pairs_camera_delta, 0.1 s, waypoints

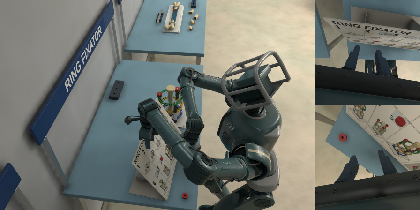R 122 256 1310, -18 81 56, -64 -53 56, 49. L -33 162 1199, 2 72 69, 33 -66 68, 36. Base. Camera 1245, -3 -72 -69

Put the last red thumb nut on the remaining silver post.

R: position x=+1 y=+54 z=-14 rotation rx=-2.1 ry=-13.8 rz=-11.6 | L: position x=+1 y=+0 z=+0 | base forward=+0 left=+0 turn_left=+0.0
